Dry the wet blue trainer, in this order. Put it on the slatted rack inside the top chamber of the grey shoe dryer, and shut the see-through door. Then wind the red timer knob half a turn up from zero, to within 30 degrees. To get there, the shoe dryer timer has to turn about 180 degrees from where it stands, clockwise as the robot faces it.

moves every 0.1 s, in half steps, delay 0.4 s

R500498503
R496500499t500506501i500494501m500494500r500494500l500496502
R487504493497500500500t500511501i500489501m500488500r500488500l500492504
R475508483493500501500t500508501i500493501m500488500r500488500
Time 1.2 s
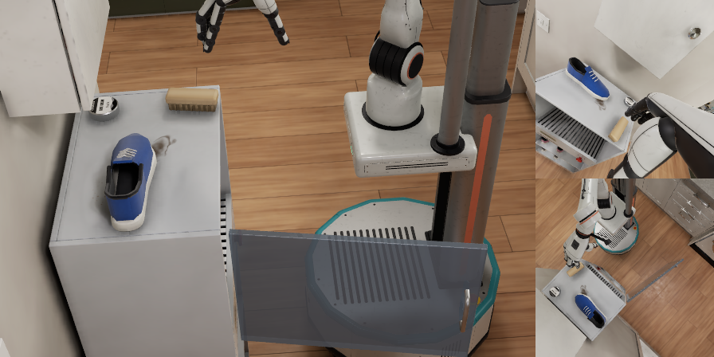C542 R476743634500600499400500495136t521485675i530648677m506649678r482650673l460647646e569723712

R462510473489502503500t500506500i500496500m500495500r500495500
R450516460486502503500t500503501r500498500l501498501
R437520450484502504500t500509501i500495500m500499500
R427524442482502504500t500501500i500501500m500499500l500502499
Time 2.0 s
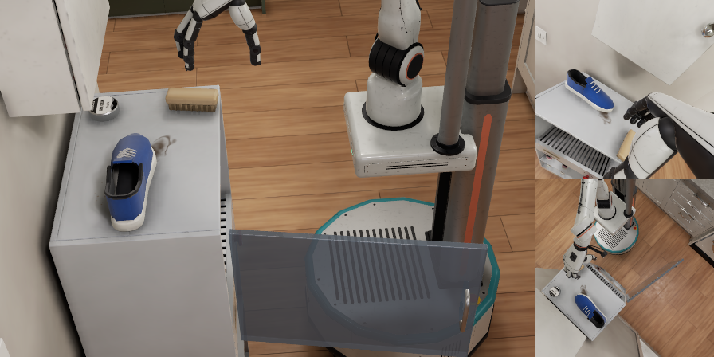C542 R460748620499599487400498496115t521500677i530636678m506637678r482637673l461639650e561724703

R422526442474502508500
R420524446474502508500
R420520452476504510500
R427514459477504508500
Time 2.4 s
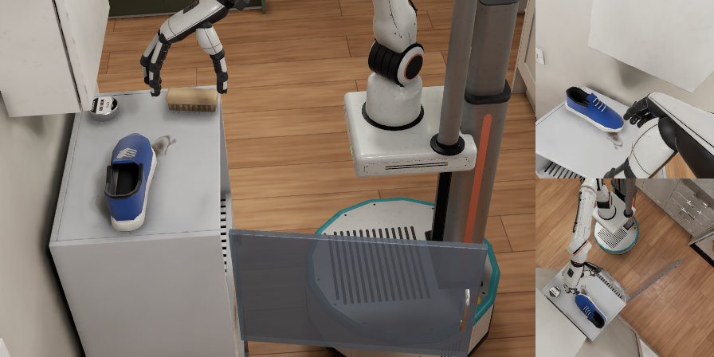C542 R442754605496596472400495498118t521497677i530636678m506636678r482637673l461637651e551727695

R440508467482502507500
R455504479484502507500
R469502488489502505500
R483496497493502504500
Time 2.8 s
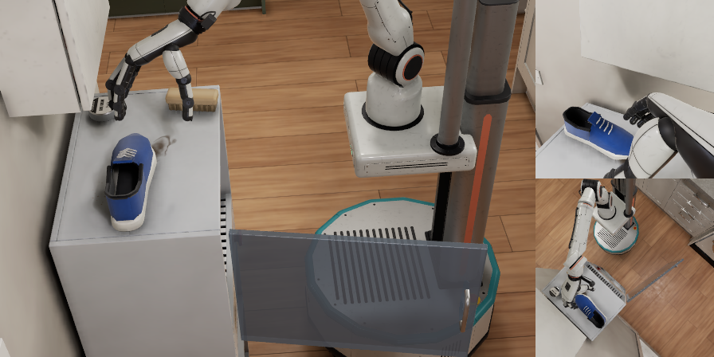C542 R424759592492590457400491501118t521497676i530636678m506636678r482637673l460638651e540731688

R494496500
hold
hold
hold
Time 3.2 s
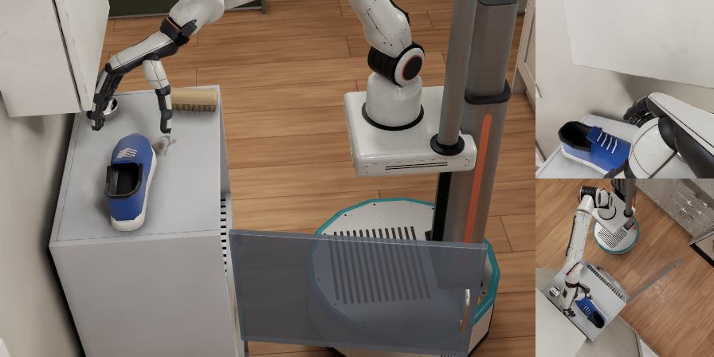C542 R416760588489586451401489502118t521497676i530636678m506636678r482637673l460638651e536733686

hold
hold
R504494504
hold
hold
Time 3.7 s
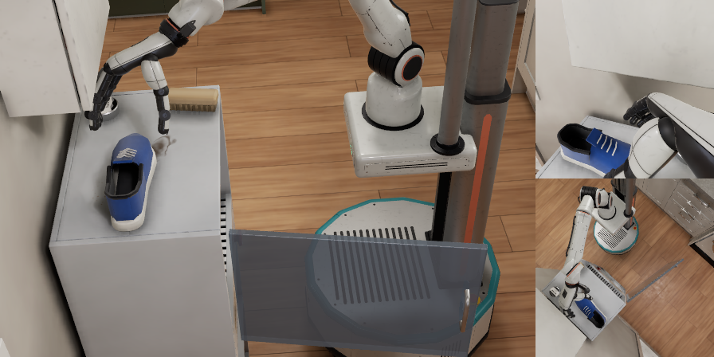C542 R416760588489586450401488502118t521497676i530636678m506636678r482637673l460638651e536733686

hold
R501506499t500502500i500499500m500498500r500498500l500502499
R500514494t500504501m500499500r500495500l500498501
R499528487t500511501i500496500m500497500l500496502
R497538480499498501500t500505500m500496500l500501500
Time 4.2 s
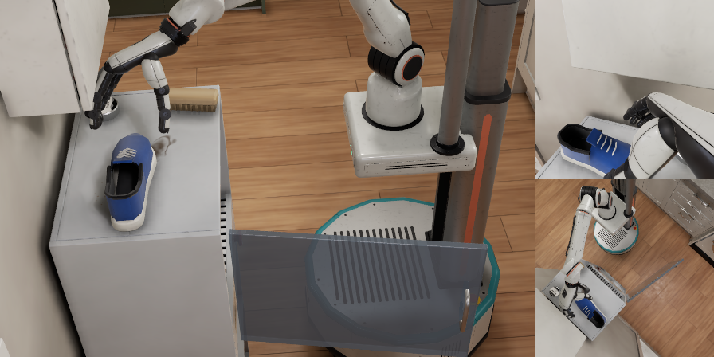C542 R416760588488586450401488502118t521497676i530636678m506636678r482637673l460638651e536733686

R496550476i500497500m500495500r500496500l500498501
R496554473t500501499i500496500m500495500r500495500l501496502
R498554475t500503500m500495500r500495500
R498546477t500504500i500496500m500495500r500495500l500496501
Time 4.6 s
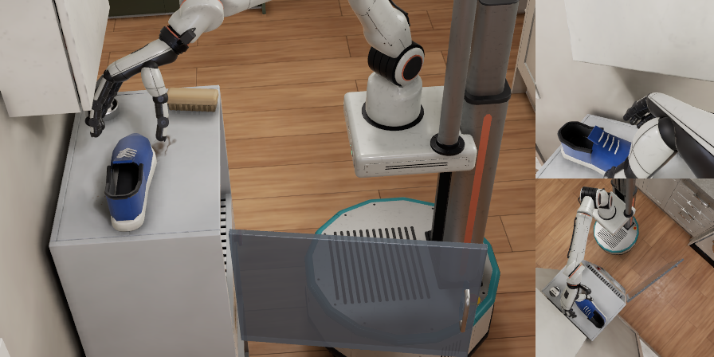C542 R415766585489586450401488502106t522505677i530632678m506633678r482632673l460636652e535734685

R499536482500498500500t500504500i500496500m500495500r500496500l500498501
R500526486l500495502
R502516493i500496500
R503510497t500504500i500499500m500499500
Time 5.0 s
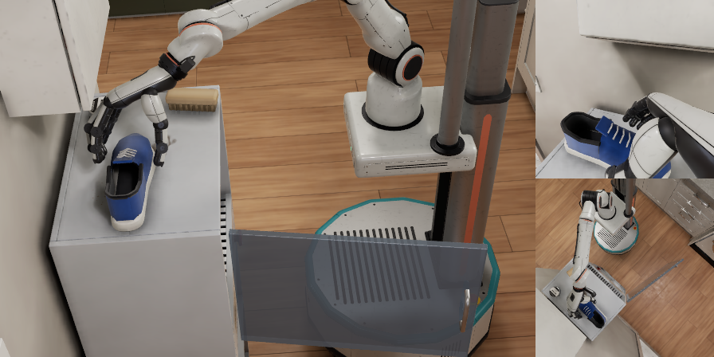C542 R414778579489586450401488502100t522507677i530628678m506627678r482627673l461631653e533736682

Rt499500500l500499500
R503498500i500499500
Rt500499500
Rt500505500i500496500m500495500r500495500l499505499
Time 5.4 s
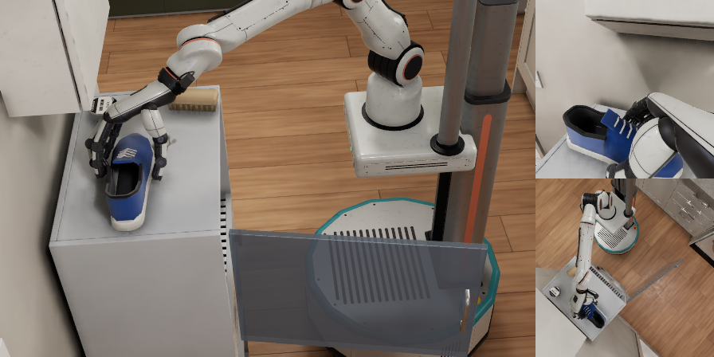C542 R414782576489586450401488501093t522510677i530624678m506624678r482624673l461627655e532737680

Rt500505500i500496500
Rt501500500i500496500m500495500r500495500
Rt500499500i500496500m500495500r500495500
Ri500496500m500495500r500495500
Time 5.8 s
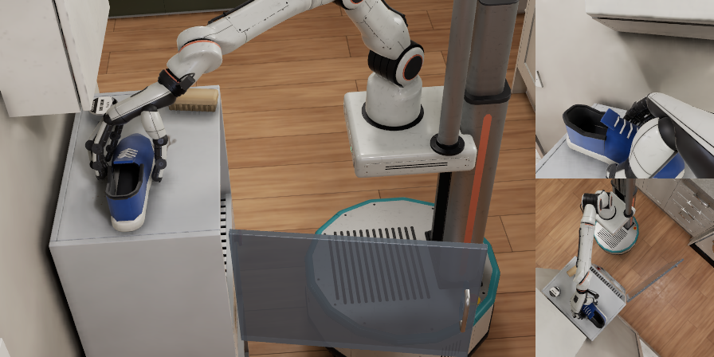C542 R414783576489586450401488501091t521510677i530623678m506622678r482623673l462624656e532737680

Ri500496500m500495500r499500500
Ri500495500m499500500r500501500
Ri500495500m500501500
Ri500495500
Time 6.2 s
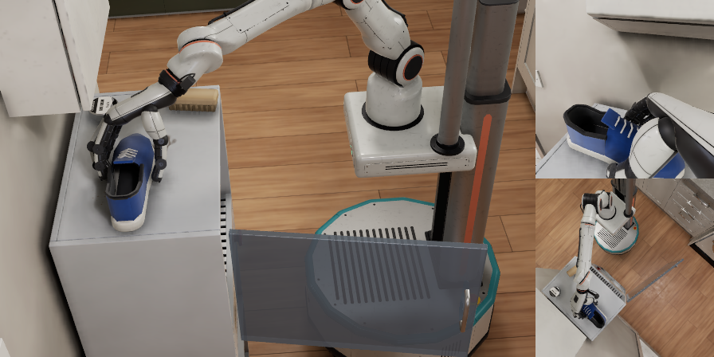C542 R414783576489586450401488501085t521511677i530617678m506616678r482617673l460629654e532737680

Ri500495500
Ri500494500
Rt500501500i500499500l501498501
Rt501509500i500496499m500498499r500499500l501497501
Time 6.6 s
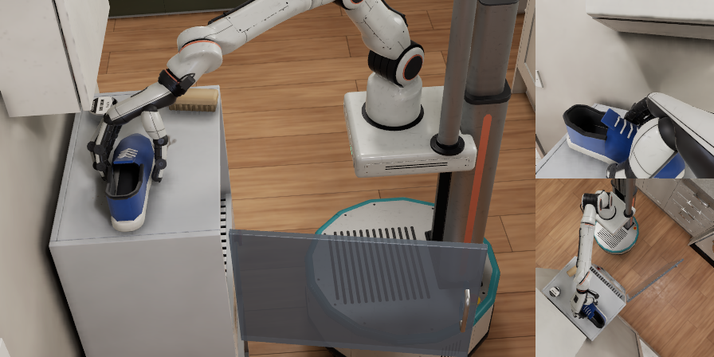C542 R414783576489586450401488501082t521510677i529612678m506616678r482618673l460629654e532737680

Rt501517499i500493498m500496499r500498500
Rt501522499i500489498m500494499r500497500
Rt501520499
R503494503t501521498i500487498m500493499r500497500
R504488504m500493499r500497500
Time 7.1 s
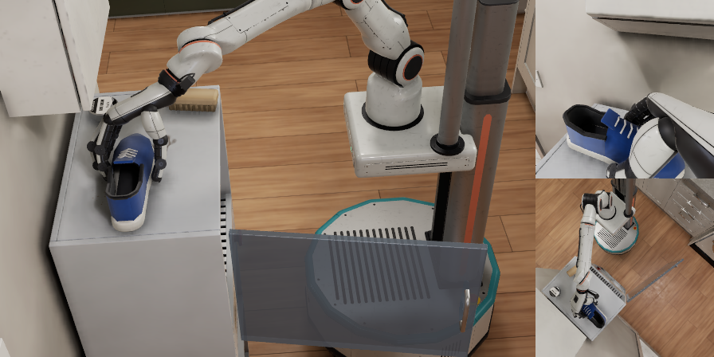C542 R414783576489586450401488501079t521512677i530609678m506616678r482618673l461626655e532737680

R507478504t501519498i500487498m500492499r500497500
R510466504r500497500
R511460503t501519498i499486498m500492499r500497499
R513460502
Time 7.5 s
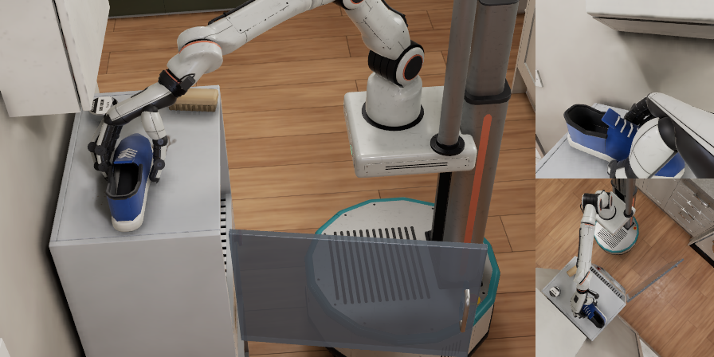C542 R414783576490586450401488501072t521517677i530607678m506613678r482616673l461626655e532737680

R511464503t502520498m500493499r500497500
R508474503
R504484504t502520498i500488499m500494499
R503492503i500487498m500494499r500498500
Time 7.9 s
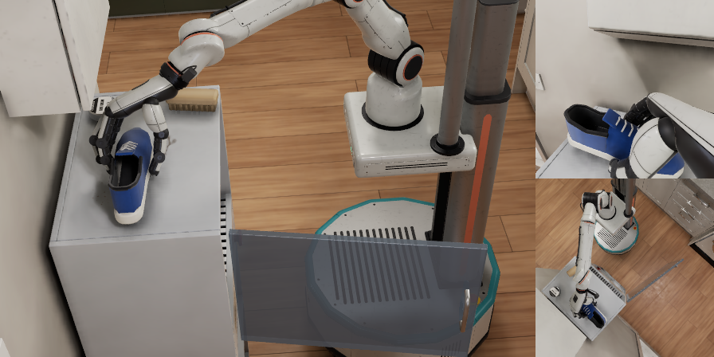C542 R416776576489586450401488501066t521519676i530604677m506609677r482613672l461626655e533736681

hold
Rt502519497i500487498m500493499r500497500
hold
R508496503
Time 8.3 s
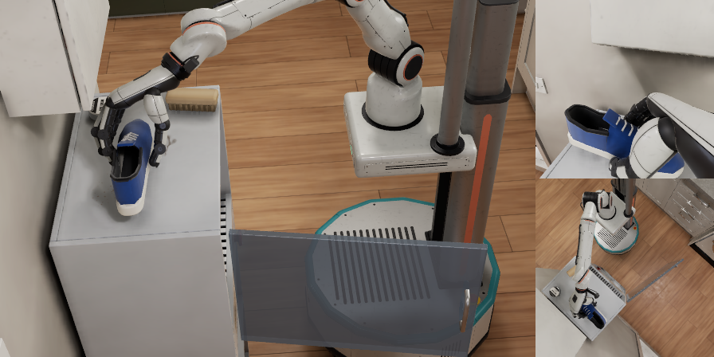C542 R417772576489586450401488501061t521522677i529602678m506607677r482610673l461626655e534736681

R518494505500502500500t501519497i500488498r500498500
R535492505
R552492505500504500500t502519497i499487497m500494499r500498500
R569492505501504499500
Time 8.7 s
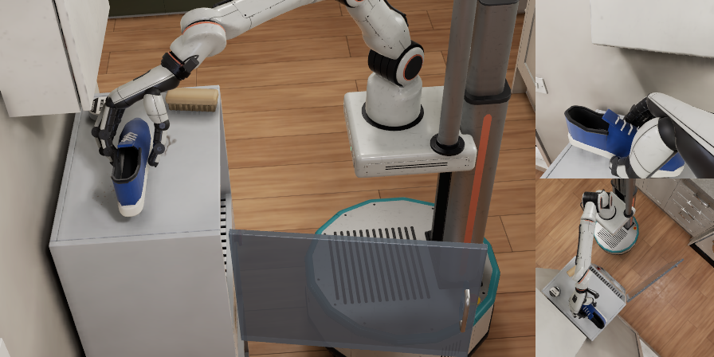C542 R417772576489586450401488501057t521524676i530600678m506605678r483608673l461626655e534736681

R588492507503504497500t502519497i499487497m500493499r500497500
R600492509503506497500
R607494510501506499500
R609498512501506499500t502520497m501496499r500498500
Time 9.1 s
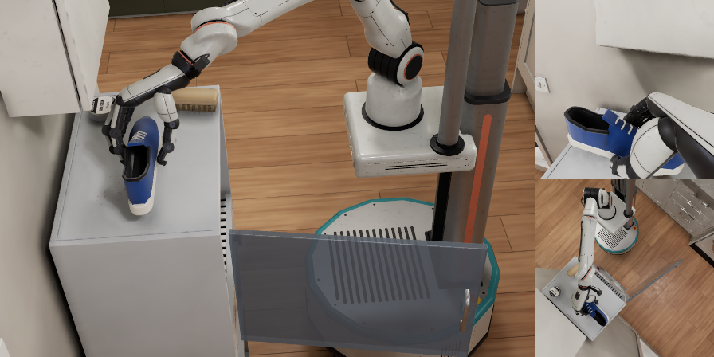C542 R425772577488586450401488503055t520525676i530599678m506604678r483606673l461626655e542732685

R607502513500506497500
R604512513501506496500
R602524516501506496500t502519497m500496499r500497499
R593538516503506497500
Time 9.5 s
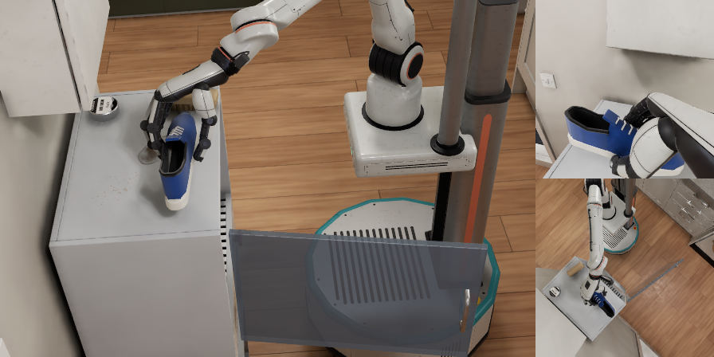C542 R447771578486586451401488508053t521525676i529597678m505602678r483604673l461626655e555726694

R585550515503508497500
R573566515503510497500
R559578515503512497500
R541588513504512496500
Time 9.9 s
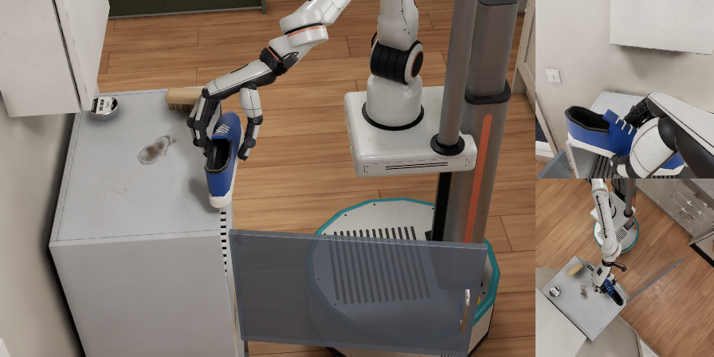C542 R469775581483586451402489514052t521526676i529597678m506602678r482604673l461626655e564724704

R524596510504514496500
R507600510503514497500
R491598508503514500500
R477594508503514500500
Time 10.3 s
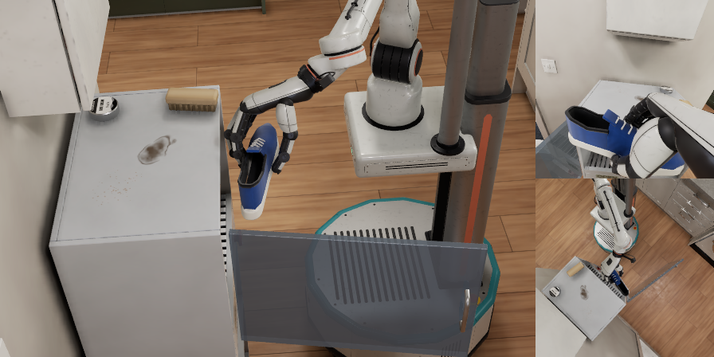C542 R483790585479586454403489522052t521526676i529597678m506602678r482603672l461626655e566723706

R466592508503514500500
R455588511501514501500
R445582512501512504500
R436576512501510504500
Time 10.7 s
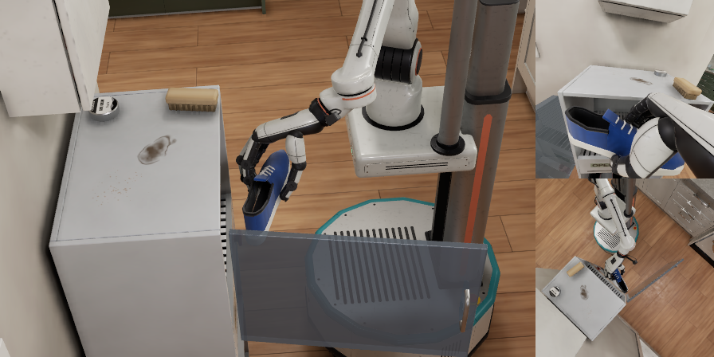C542 R483812586475587458406489532052t521526676i529597678m506601678r482603672l461626655e563725696

R430570514501510504500
R426566516500508506500
R423560516499508504500
R419556517500508503500
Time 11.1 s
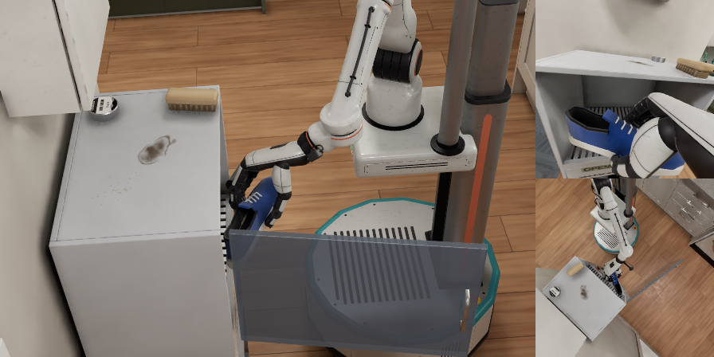C542 R472832588470587462410487541052t521526676i529597678m506601678r482603672l461626655e556729683

R416552520500506503500
R416548520497506503500
R419542520496506501500
R425536520497506500500
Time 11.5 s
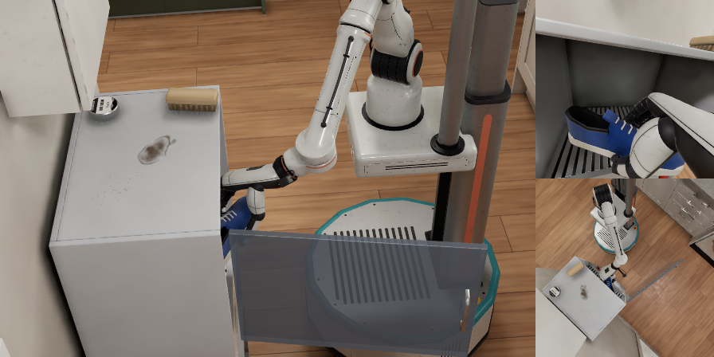C542 R455847591466587464413485546052t521526676i529597678m506601678r482603672l461626655e546736672

R430528520497506500500
R439522517496506501500
R447516515
R460510514499504501500
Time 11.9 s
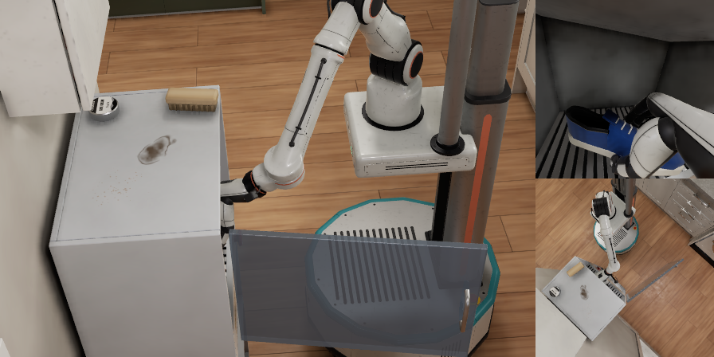C542 R436859594465587464414486550052t521526676i529597678m506601678r482603672l461626655e534743667

R472506511
R480502508499502501500
R487500507
R493498504
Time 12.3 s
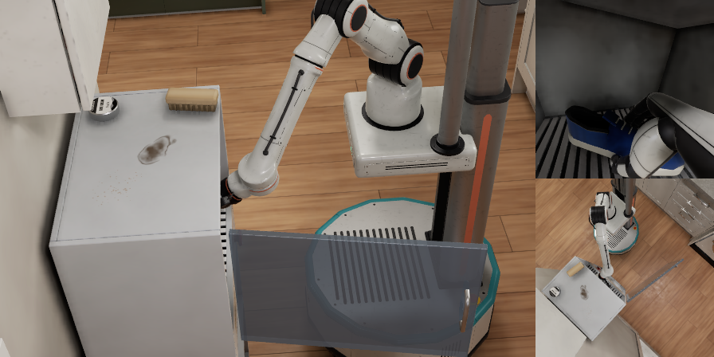C542 R423865598464586464416487553052t521526676i529597678m506601678r482603672l461626655e527748665

hold
R501494501499502501500
hold
hold
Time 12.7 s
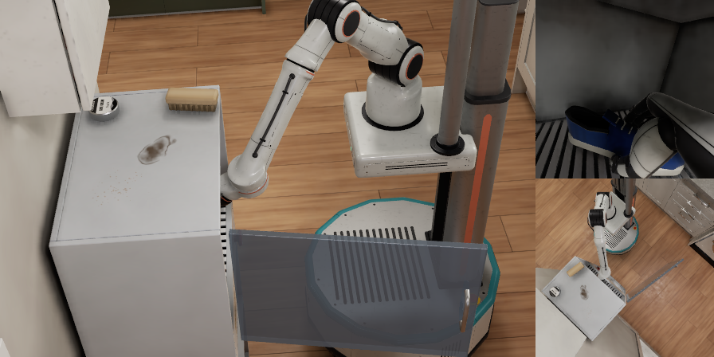C542 R419867599464586464417488554052t521526676i529597678m506601678r482603672l461626655e525750665

R501498501
R501504501
R503506503
R503508503
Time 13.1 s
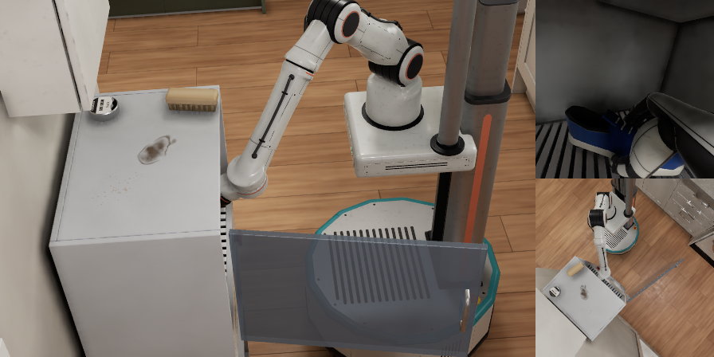C542 R419866599463585463417488555052t521526676i529597678m506601678r482603672l461626655e525750665

R503508503
R501508501
R501506501
R503506503
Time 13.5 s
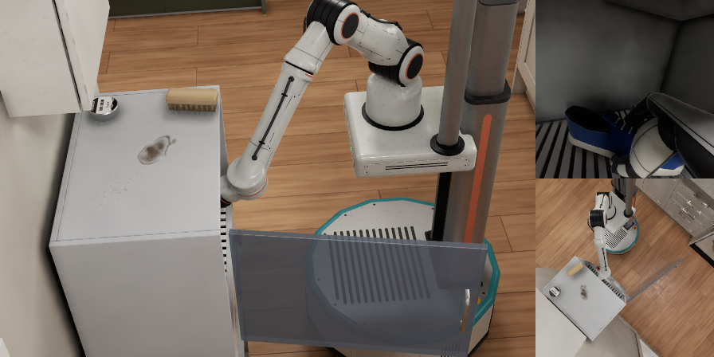C542 R419868599463585463417488555052t521526676i529597678m506601678r482603672l461626655e525751664

R503508503
R503496503
Ri500490498r500499500
hold
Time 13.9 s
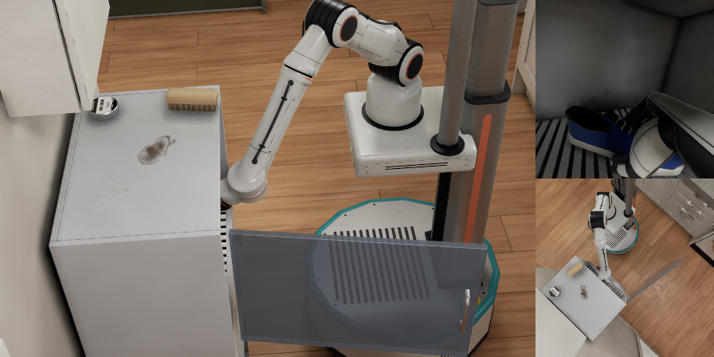C542 R419870599463585463417488555052t521526676i529597678m506601678r482603672l461626655e524752664

hold
hold
hold
Rt501509498i500495499m500498499r500499500
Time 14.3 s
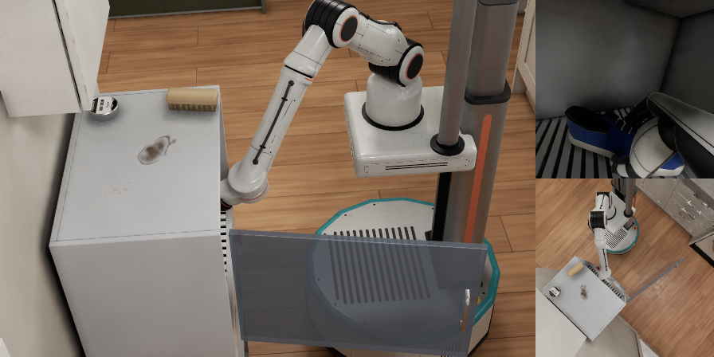C542 R419870599463585463417487555052t521526676i530597678m506601678r482603672l461626655e524752664

Rt500501500i500499500m500499500r500499500
Rt500499500i500501500m500501500r500501500l500501500
Rt500499500i500502500m500502500r500502500l500502499
R501498501t500499500i500503500m500503500r500503500l500503499
Rt501499500i500503500m500503500r500503500l500504499
Rt501494500i500513500m500509500r500507500l499509497
Rt501488500i500517500m500513500r500512500l499511496
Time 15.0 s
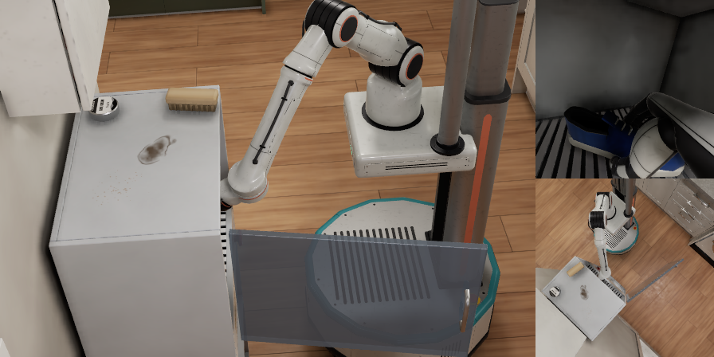C542 R419870599463585463417488555057t521523677i530599678m506603678r482604672l461626655e524752664

Rt501488500r500511500
Rt500493500i500507500m500506500l500503499
Rt500501500l500501500
Rt500505500l500498501
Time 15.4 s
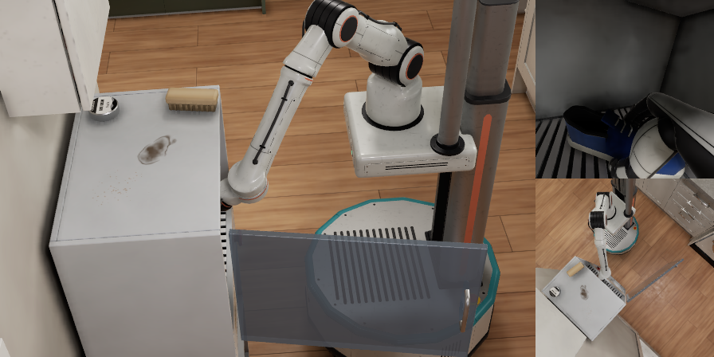C542 R419870599463585463417488555074t521516677i530611678m506612678r482612672l461634653e524752664

Rt500505500l500497501
Rt500505500l500497501
Rt500505500l500497501
R500496503t500505500l500497501
Rt500503500i500498500m500499500r500496500l500488502
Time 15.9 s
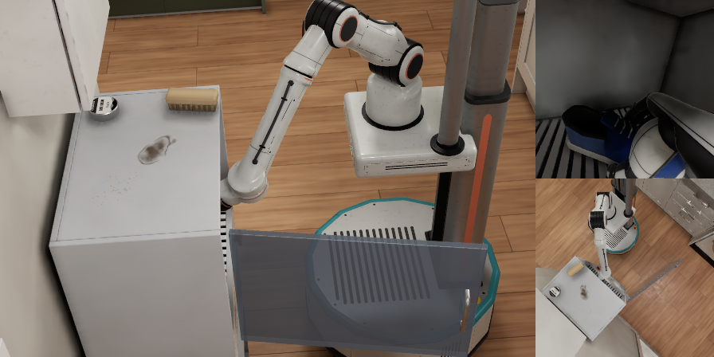C542 R419870599463585463417488555086t521511677i530617678m506618678r482619672l461635652e524752664

R501494504i500499500m500500501r500496500l500490502
R506488506t500499500i500503500m500503500r500501500l500496501
R513476507501500501500t500496500i500507500m500507500r500506500l500504500
R518462507506498503500t500495500i500508500m500507500r500508500l500506499
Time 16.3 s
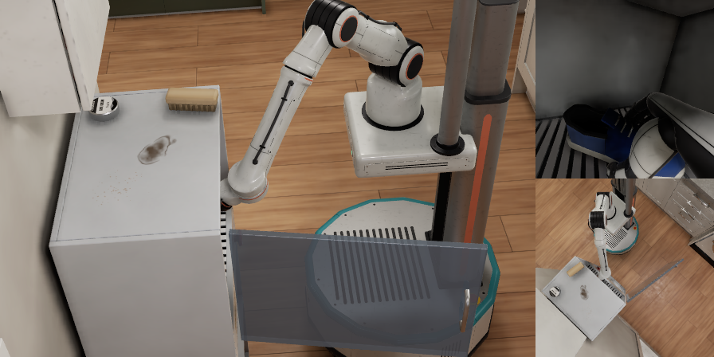C542 R419870599463585463417488555083t521513677i530617678m506618678r482619672l461630653e524752664

R530452505510496507500
R545442501513496510500m500502500
R558434491517496512500
R568432484518494513500
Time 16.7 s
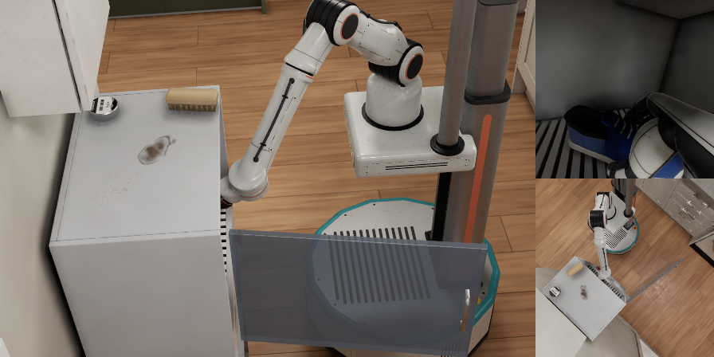C542 R420867600462585464417486554089t521511677i530621678m506622678r482622673l461625655e526749665

R578436474515492510500
R584442469514492506500
R590448463511492503500
R593452458506490500500
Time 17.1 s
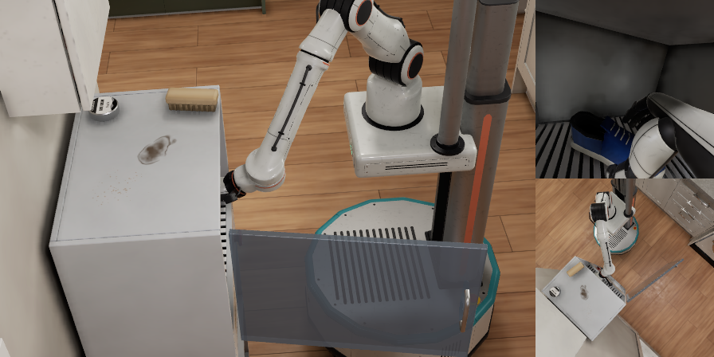C542 R430854599456586472417474550096t521508677i530625678m506625678r482626673l461628654e536742668

R590456455504490496500
R588456453504490493500
R587452452503488492500t500506500i500494500m500494500r500494500l500491501
R581448452502488493500t500511500i500489500m500489500r500489500l500486501
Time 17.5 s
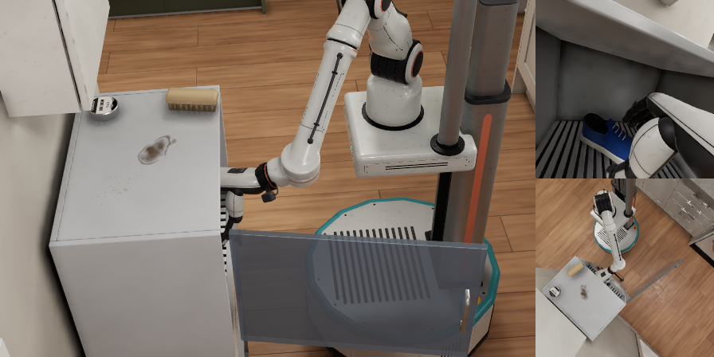C542 R449842592453585477416465542096t521508677i530625678m506625678r482626673l461628654e548736670

R579440452503486494500t500512500i500488500m500488500r500488500l500486501
R573434452504486496500t500511500i500489500m500488500r500489500l500495500
R567426452504484496500t500501500i500499500m500499500r500494500l500498500
R562422451503482494500t500507499i500496499m500498499r500496500l500499500
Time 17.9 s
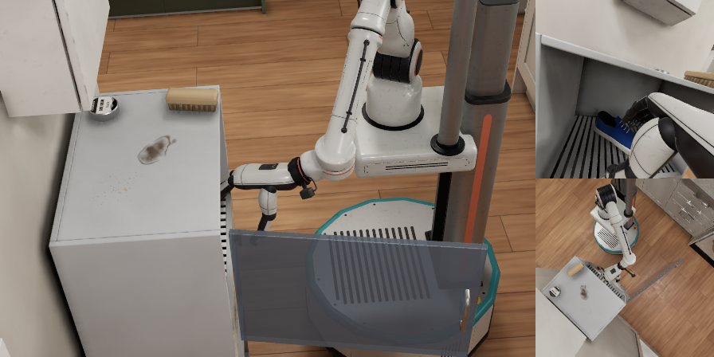C542 R468832582458588476412467534090t521511677i530622678m506622678r482623673l461623655e556733674

R557418453501482496500t500501500i500498500m500498500
R553416451501480496500t500499500i500500501m500499500
R549416450500478497500t500506500i500496500m500497500
R545414448500478497500t500502500i500499500
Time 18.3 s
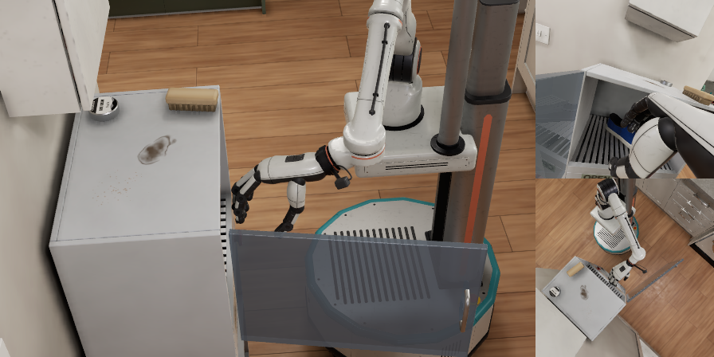C542 R484817571463589475408468523069t521521677i530611678m506612678r482610673l461613655e561730678

R545416446500478497500t500505500i500497500
R543418444499478499500t500498500i500501500
R543426438499476499500
R545434431497472500500
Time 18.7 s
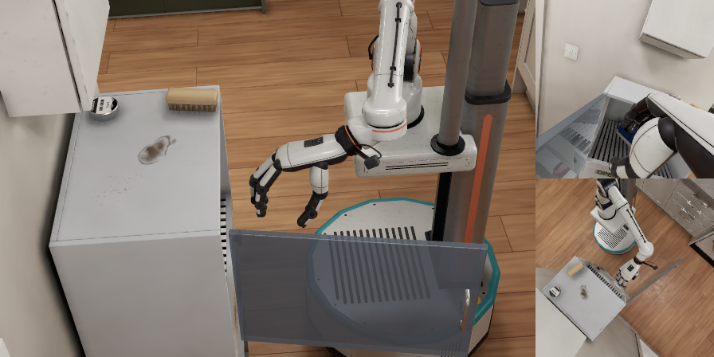C542 R496799560469590471405470509062t521525677i530608678m506609678r482609673l460612655e564729680

R544450424499472501500
R544464419497472503500
R547484413497470503500
R547504416500472503500
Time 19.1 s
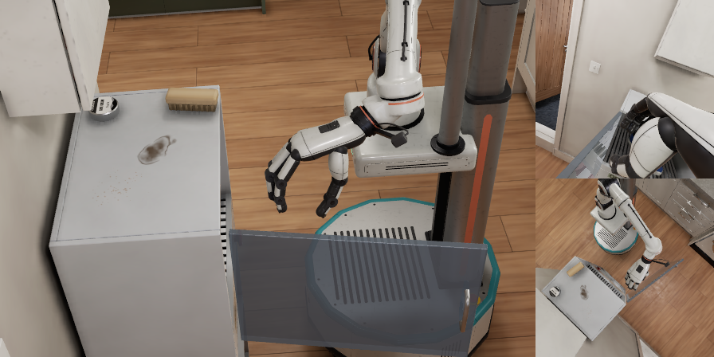C542 R506782546475591467405471492062t521525676i530608678m506608678r482609673l460612655e565730677

R548524417501472504500
R548544423503472506500
R546556436504474504500
R545566448506474506500
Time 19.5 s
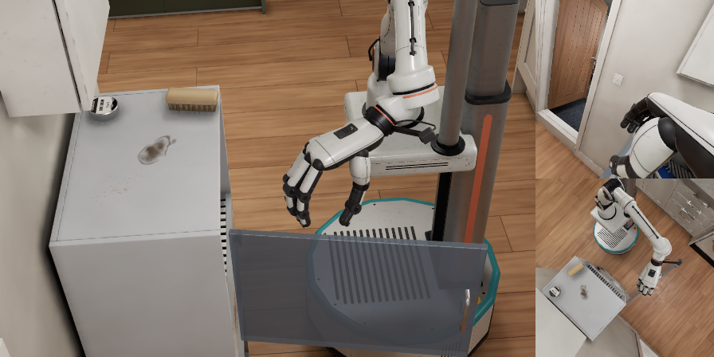C542 R517776528481591463409469472062t521525676i530608678m506608678r482609673l460612655e565735667

R542566468506478506500
R535560493504482504500
R529550522503488503500
R523536547501492501500
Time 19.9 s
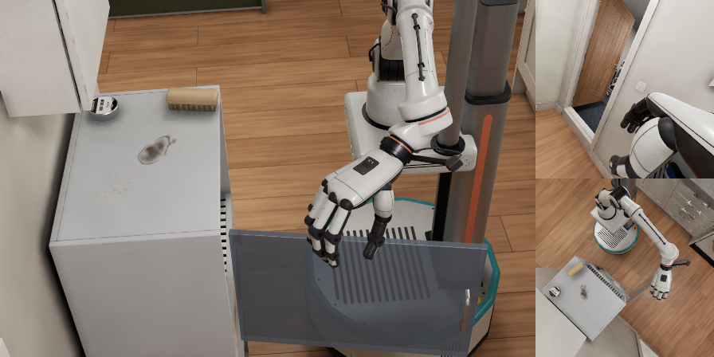C542 R527786512485592464418468452062t521525676i530608678m506608678r482609673l460612655e566741658

R520522570503494500500
R517512587503498500500
R514506598504500501500
R510504605506502503500
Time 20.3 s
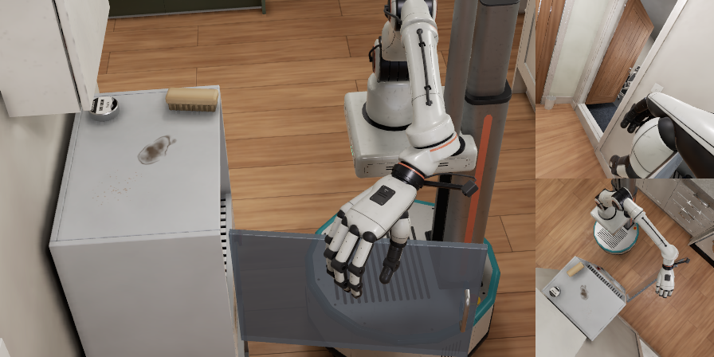C542 R535799512485593466426467442062t521525676i530608678m506608678r482609673l460612655e568738662

R504504608506504503500
R500504609507506502500
R493502607507508502500
R484504607508512503500l500499500
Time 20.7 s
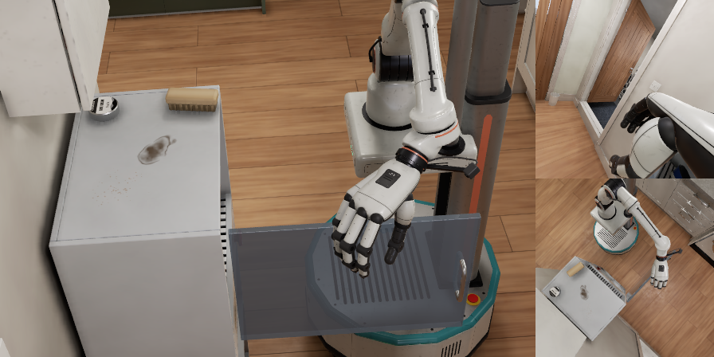C542 R539801531484593467427466440062t522525676i530608678m506608678r482609673l460612655e569729679

R476504604508514503500
R467504601507516502500
R457504597507518502500
R449506597508518503500
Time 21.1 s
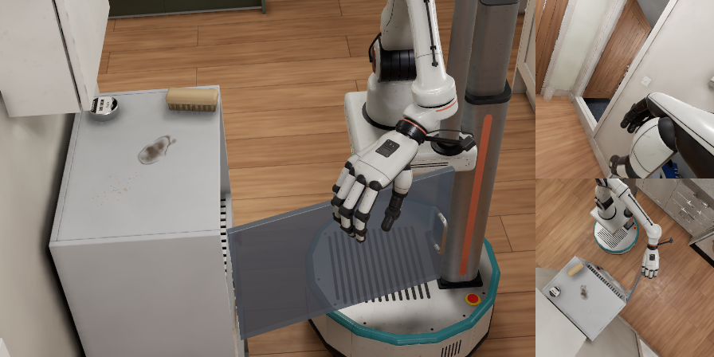C542 R538802554480593470426466443062t522525676i530608678m506608678r482609673l461613655e569724698

R442506590507520504500
R434506584507520504500
R427506577506520503500
R421506571506520503500
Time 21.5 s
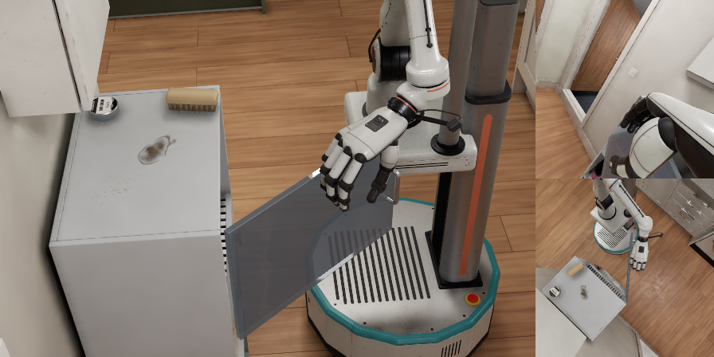C542 R530803576475594476420466450062t522525676i530608678m506608678r482609673l461612655e569723713

R421504562506518503500
R421504554506516503500
R424504545506514503500
R432504536504512504500
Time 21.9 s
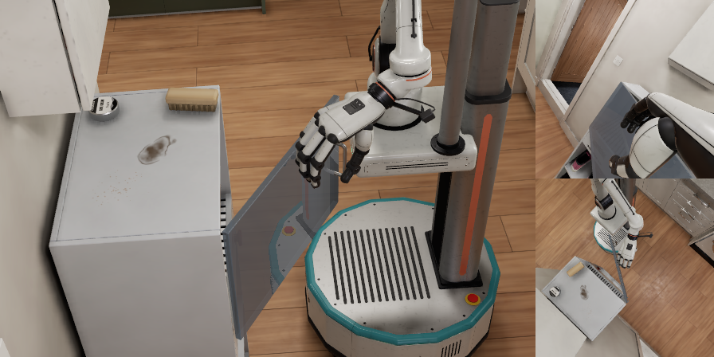C542 R515805594470594482415466461062t522525676i530608678m506608678r482609673l461612655e570724722

R437504530504512504500
R444504523504510504500
R452502519501508504500
R459500515501506504500
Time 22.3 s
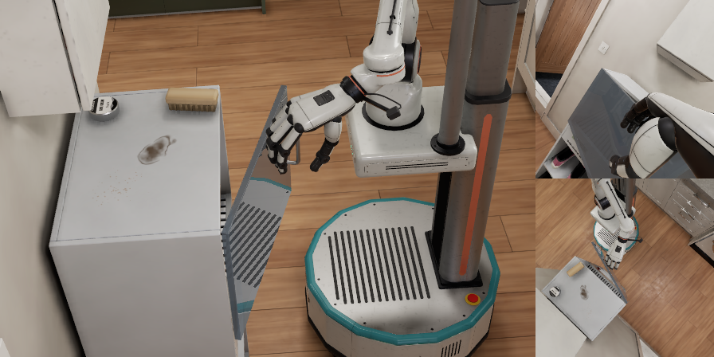C542 R499806605468594488411466468062t522525676i530608678m506608678r482609673l461612655e572724722

R464500512
R470500507501504501500
R476500507
R482500507500502503500
